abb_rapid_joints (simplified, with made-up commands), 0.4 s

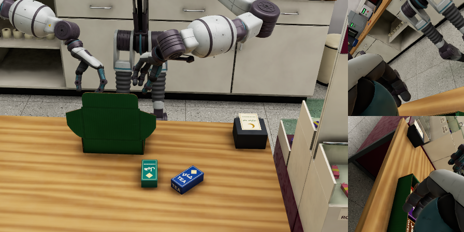R joints 57 72 -76 140 30 -41 -2, 464 -172 139, 47 -11 -87, 25 97 1, 65, tips 22 15 153, 30 101 155, 6 101 154. L joints 84 43 -77 101 117 -80 -109, 580 59 235, 16 -34 -93, 90 43 -1, 40, tips 21 -28 153, 29 -88 154, 6 -88 155. Torso joints 539. Base. Camera 2080 185 1152, -82 0 -58, -2 100 2
T_ROB_R: MoveAbsJ [57.1,72.0,-75.6,139.9,30.0,-41.5,-2.3], v10, fine, tool0;
T_ROB_R: g_MoveTo 65.3;
T_ROB_R: Set_thumb [21.6,14.9,153.1];
T_ROB_R: Set_index [29.6,100.8,154.8];
T_ROB_R: Set_middle [5.6,100.6,154.3];
T_ROB_L: MoveAbsJ [84.3,43.3,-76.6,101.5,117.1,-79.9,-108.7], v10, fine, tool0;
T_ROB_L: g_MoveTo 40.0;
T_ROB_L: Set_thumb [21.4,-27.9,153.0];
T_ROB_L: Set_index [29.4,-88.3,154.4];
T_ROB_L: Set_middle [5.7,-88.3,154.8];
Set_torso [538.8];
Set_base [0.0,0.0,0.0];

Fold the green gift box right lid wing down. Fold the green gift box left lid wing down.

T_ROB_R: MoveAbsJ [69.0,63.9,-75.6,133.5,51.3,-55.6,-12.6], v150, fine, tool0;
T_ROB_R: g_MoveTo 42.3;
T_ROB_R: Set_thumb [21.7,28.0,153.1];
T_ROB_R: Set_index [29.6,88.7,154.8];
T_ROB_R: Set_middle [5.7,88.3,154.3];
T_ROB_L: MoveAbsJ [85.7,43.3,-75.7,95.9,115.6,-78.8,-107.4], v200, fine, tool0;
T_ROB_L: Set_thumb [21.5,-27.6,153.0];
T_ROB_L: Set_index [29.3,-88.5,154.4];
T_ROB_L: Set_middle [5.7,-87.8,154.1];
Set_base [-0.1,0.0,0.0];
